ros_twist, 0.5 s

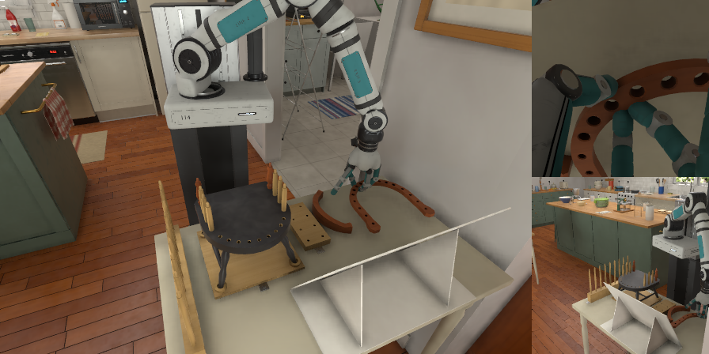R 248 506 58, 0 0 -100, 83 56 0, 16, tips 0 -17 146, 100 -32 140, 7 14 146, -7 13 146, -99 -33 140. Base. Camera 996 66 662, -81 12 -58, 15 99 0

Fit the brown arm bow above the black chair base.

twist: {linear: {x: 0.011, y: -0.015, z: 0.180}, angular: {x: 0.01, y: -0.01, z: -0.95}}
gripper: {position: 0.000}
thumb: {thumb_x: 0.000, thumb_y: 0.008, thumb_z: -0.009}
index: {index_x: -0.014, index_y: 0.005, index_z: 0.006}
middle: {middle_x: -0.003, middle_y: -0.009, middle_z: -0.008}
ring: {ring_x: 0.004, ring_y: -0.008, ring_z: -0.009}
little: {little_x: 0.009, little_y: 0.003, little_z: 0.004}
cmd_vel: {linear: {x: 0.000, y: 0.000}, angular: {z: 0.000}}
